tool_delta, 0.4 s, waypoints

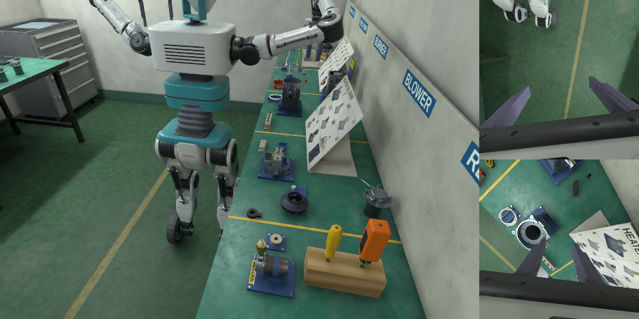R 360 393 1416, 0 100 0, 54 0 -84, 56. L -429 288 1644, 0 100 -1, -100 0 -9, 128. Base. Camera 713, 0 58 81, 100 0 0

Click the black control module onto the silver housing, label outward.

R499501499500500500500 L502500499500500500500 B509500495
